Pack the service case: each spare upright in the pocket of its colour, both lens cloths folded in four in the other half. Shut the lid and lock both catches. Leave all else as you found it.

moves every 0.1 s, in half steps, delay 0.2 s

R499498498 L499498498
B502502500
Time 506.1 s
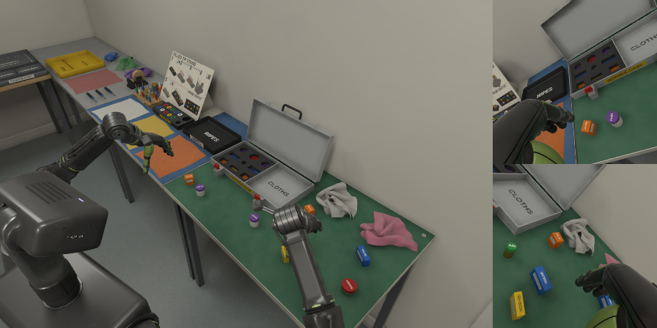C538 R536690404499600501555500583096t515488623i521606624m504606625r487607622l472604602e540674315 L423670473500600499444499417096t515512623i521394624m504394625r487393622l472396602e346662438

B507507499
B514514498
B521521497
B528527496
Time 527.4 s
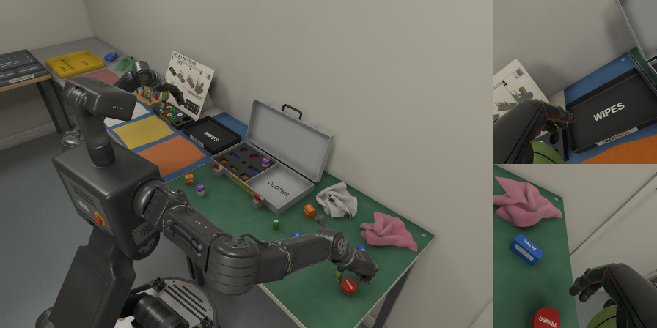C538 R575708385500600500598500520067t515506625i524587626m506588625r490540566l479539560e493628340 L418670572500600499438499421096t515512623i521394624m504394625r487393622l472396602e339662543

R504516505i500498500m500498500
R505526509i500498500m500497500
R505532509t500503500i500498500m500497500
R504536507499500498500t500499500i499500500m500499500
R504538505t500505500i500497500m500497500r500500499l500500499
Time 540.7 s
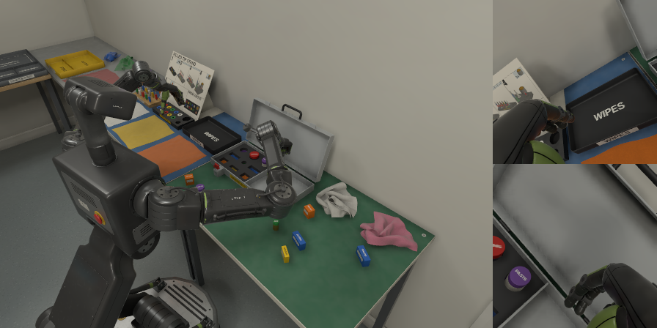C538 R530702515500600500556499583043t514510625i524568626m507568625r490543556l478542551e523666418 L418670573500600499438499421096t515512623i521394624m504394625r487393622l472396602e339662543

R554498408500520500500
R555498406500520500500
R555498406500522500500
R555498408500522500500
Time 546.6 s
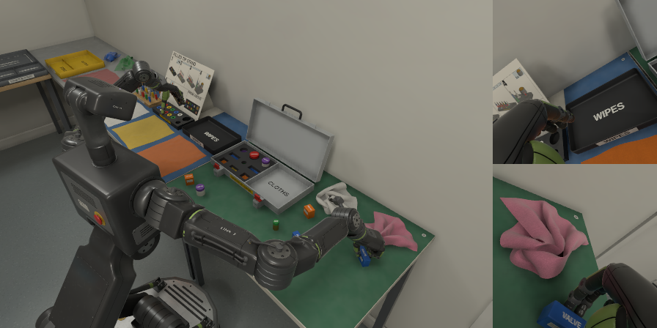C538 R595722415500600500599500513020t515528625i524562627m506563625r490540566l479539559e515657360 L418670573500600499438499421096t515512623i521394624m504394625r487393622l472396602e339662543

Rt500510498i499492499m500498499r500500499l500500499
Rt501515496i499491498m500496497r500500497l501500497
Rt501516495i499491497m500495497
Rt502515496r500500497l501501497
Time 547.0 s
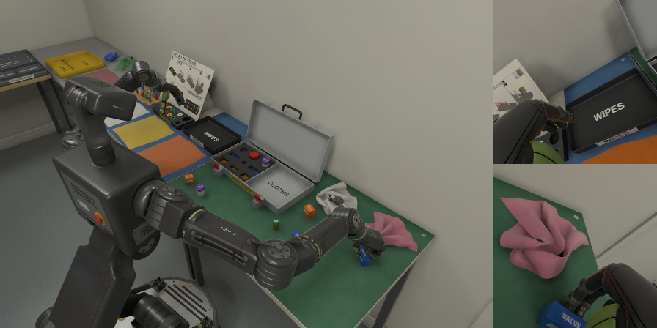C538 R595722415500600500599500513018t515529625i524561626m506562625r490540565l478539559e515657360 L418670573500600499438499421096t515512623i521394624m504394625r487393622l472396602e339662543

Ri498491497r500500497
Rl500500498
Rr500500497l500500498
hold
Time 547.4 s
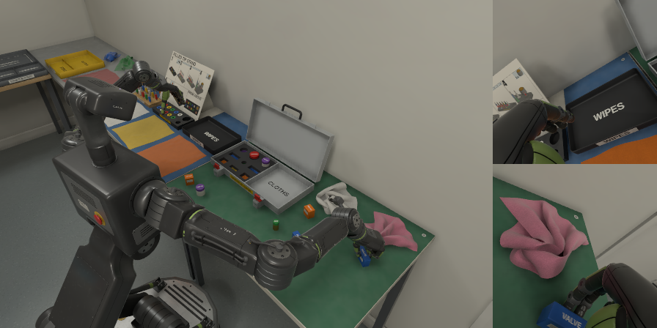C538 R595722415500600500599500513018t515529624i524561626m506562625r490540561l479540555e515657360 L418670573500600499438499421096t515512623i521394624m504394625r487393622l472396602e339662543

Rr500501497l500501498
hold
hold
Rr500501499l500501499
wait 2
R498474501500498500500r499501499
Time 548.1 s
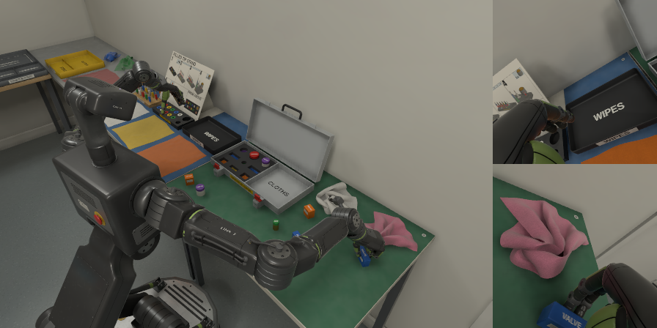C538 R595722415500600500599500513018t515529624i524561626m506562625r490541557l478541552e515657360 L418670573500600499438499421096t515512623i521394624m504394625r487393622l472396602e339662543

R498450501
R496426501500496500500
R491416505500492500500
R481424520500492500500
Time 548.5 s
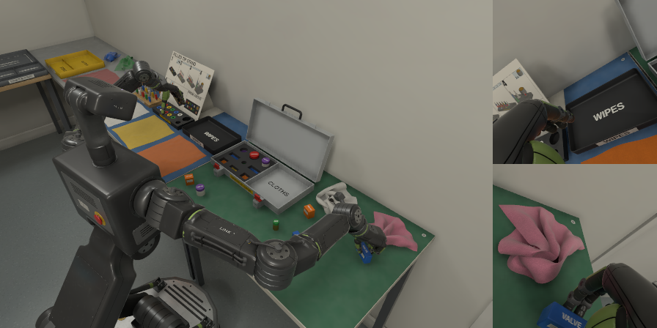C538 R595718415499600500599501514018t515529624i524561626m506562625r490542556l478541551e515656359 L418670573500600499438499421096t515512623i521394624m504394625r487393622l472396602e339662543

R468444540500492500500
R453468561500492500500
R440486575500492500500
R434494583500492500500
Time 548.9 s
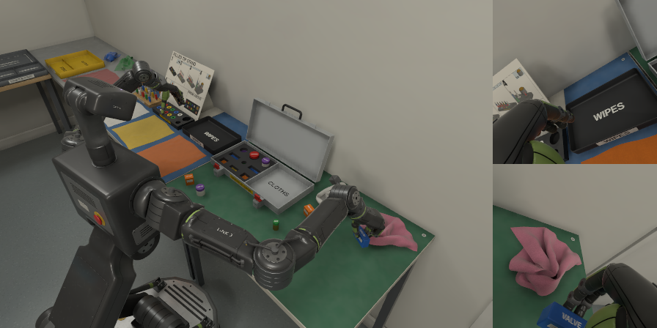C538 R590702421500600500598500520018t515529624i524561626m506562625r490542556l478541551e514654358 L418670573500600499438499421096t515512623i521394624m504394625r487393622l472396602e339662543

R434496583500492500500
R434498583500492500500t503515496r500501500
R434498583500492500500e519514538
R434498585500492500500e521512546
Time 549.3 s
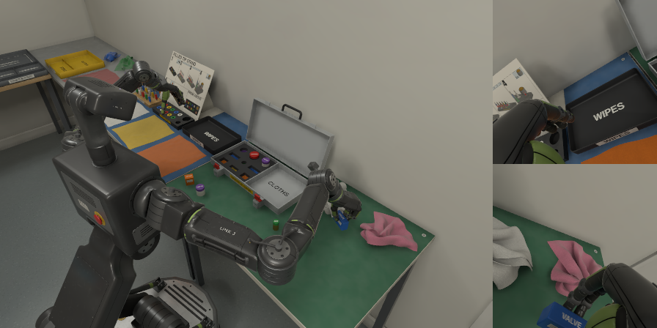C538 R576701439500600500597500526018t515529624i524561626m506562625r490542556l478541551e517656362 L418670573500600499438499421096t515512623i521394624m504394625r487393622l472396602e339662543

R434496585500492500500
R434496583500492500500
R434496583500492500500
R434498583500492500500
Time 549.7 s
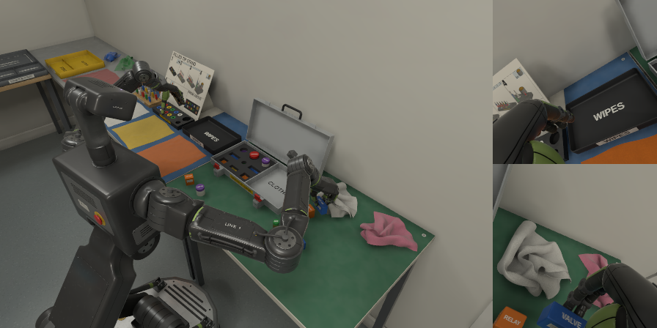C538 R562701457500600500595500532018t515529624i524561626m506562625r490543556l478541551e521659372 L418670573500600499438499421096t515512623i521394624m504394625r487393622l472396602e339663543

R436498582500492500500
R434498583500490500500
R434498583500492500500
R435498580500492500500
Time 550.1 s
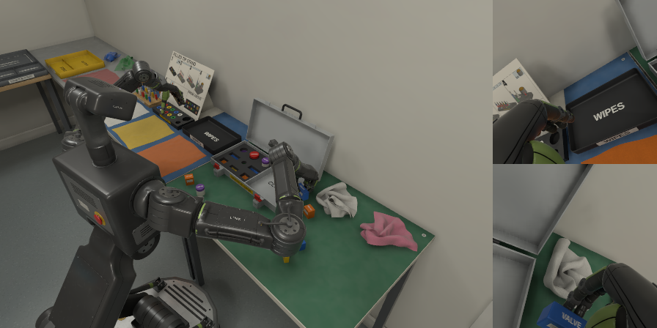C538 R548701475500600500593500537018t515529624i524561626m506562625r490543556l478541551e524664386 L418670573500600499438499421096t515512623i521394624m504394625r487393622l472396602e339662543

R435498580500492500500
R436496582500492500500
R436498582500492500500
R436498582502492499500
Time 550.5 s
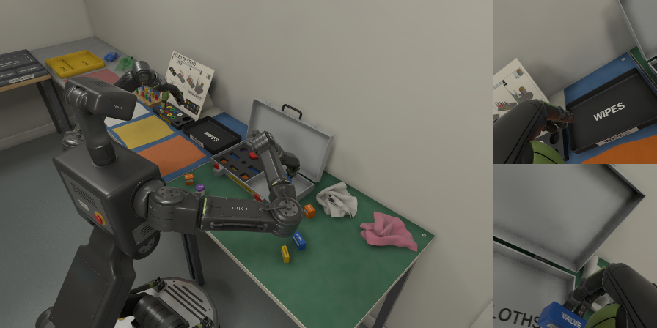C538 R534702492500600500590500543018t515529624i524561626m506562625r490543556l478541551e525667404 L418670573500600499438499421096t515512623i521394624m504394625r487393622l472396602e339662543

R435498580502492499500
R435498580500492500500
R436496582500492500500
R435496580502492499500
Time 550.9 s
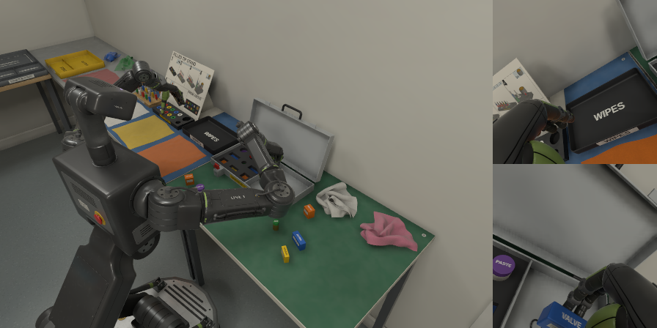C538 R520702510500600500588500548018t515529624i524561626m506562625r490543556l478541551e521668423 L418670573500600499438499421096t515512623i521394624m504394625r487393622l472396602e339662543

R435496580502492499500
R437496580502492499500
R437498580502492499500
R435498580502492499500
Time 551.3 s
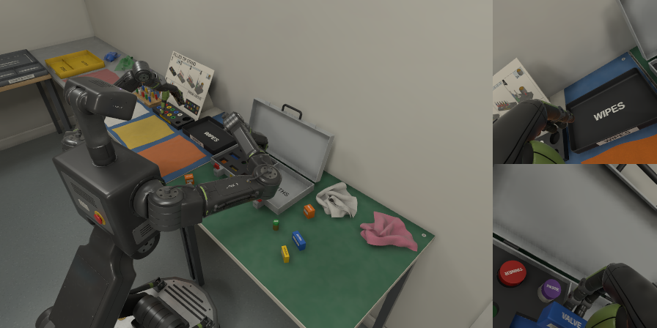C538 R506702528500600499585500553018t515529624i524561626m506562625r490543556l478541551e513667441 L418670573500600499438499421096t515512623i521394624m504394625r487393622l472396602e339662543

R437500580500492500500e437476571
R443510572502492499500
R451522563502492499500
R465542545502492499500
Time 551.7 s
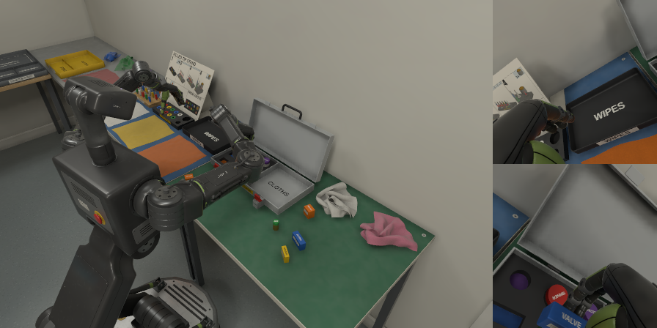C538 R492702546500600499581501558018t515529624i524561626m506562625r490543556l478541551e501663457 L418670573500600499438499421096t515512623i521394624m504394625r487393622l472396602e339662543

R478552527502494499500
R489550513502496499500t504515496
R492536508502496499500
R497518503
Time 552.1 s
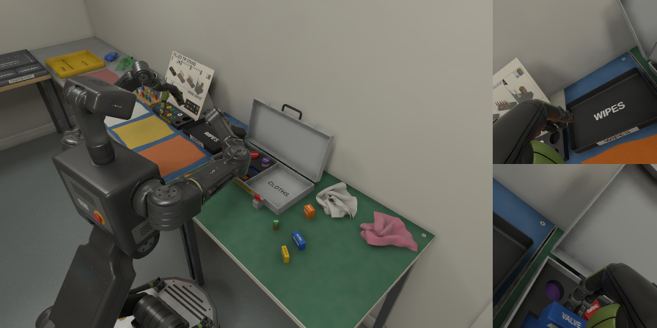C538 R485712555500600499578500562018t515529624i524561626m506562625r490543556l478541551e490665465 L418670573500600499438499421096t515512623i521394624m504394625r487393622l472396602e339662543

hold
hold
hold
hold
R501498496
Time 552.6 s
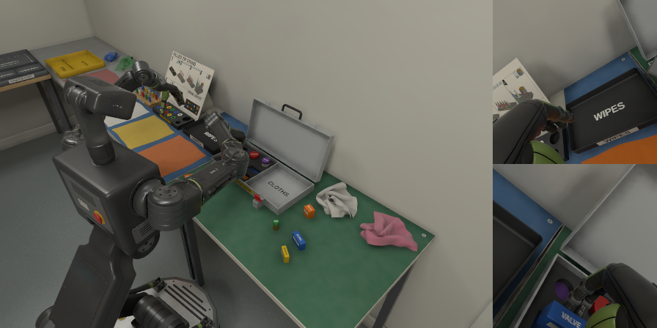C538 R484716556501600500577499563018t516529625i524561626m506562625r490543556l478541551e489667466 L418670573500600499438499421096t515512623i521394624m504394625r487393622l472396602e339662543

R502498493
hold
hold
hold
Rt502515496m500496499
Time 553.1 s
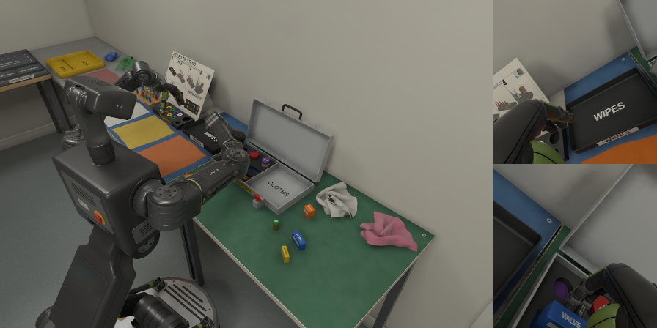C538 R484716556501600500577499563018t516529625i524561626m506562625r490543556l478541551e489667466 L418670573500600499438499421096t515512623i521394624m504394625r487393622l472396602e339662543

R499498496
R497498497500498500500
hold
R497498497500496500500
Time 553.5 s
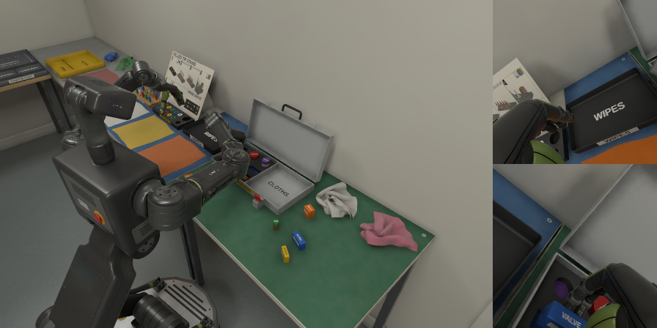C538 R484716556501600500577500563018t516529625i524561626m506562625r490543556l478541551e489667465 L418670573500600499438499421096t515512623i521394624m504394625r487393622l472396602e339662543

R497500497
R497502497501496502500
R499502498
R499504498
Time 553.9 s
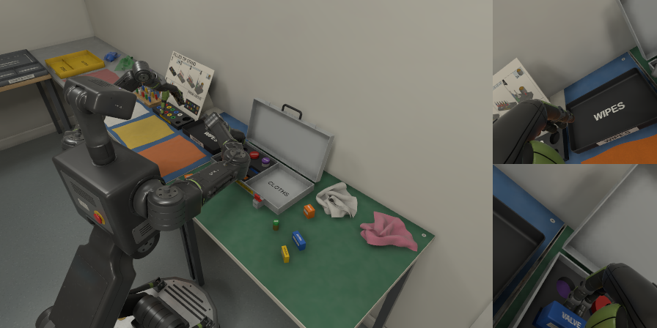C538 R483716556501600500576500565018t516529625i524561626m506562625r490543556l478541551e490667465 L418670573500600499438499421096t515512623i521394624m504394625r487393622l472396602e339662543

R499506496
R499508496
R501508498
R501508498
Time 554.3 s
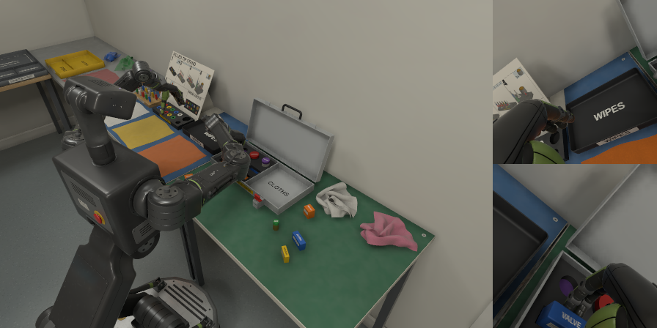C538 R483718556500600500575500566018t516529625i524561626m506562625r490543556l478541551e490668465 L418670573500600499438499421096t515512623i521394624m504394625r487393622l472396602e339662543

R499506496
R499504496
hold
R501500498
